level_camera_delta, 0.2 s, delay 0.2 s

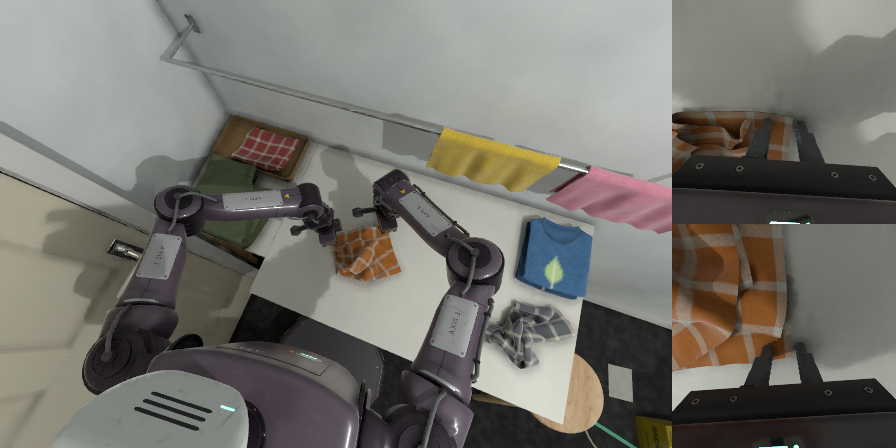R 69 974 324, -3 100 -1, -22 0 98, 30. L -97 974 290, 12 99 2, -14 0 99, 30. Base. Camera 988, -8 94 32, 100 9 0

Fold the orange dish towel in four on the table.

R500504498500500500490 L500503498500500500490 B500500500
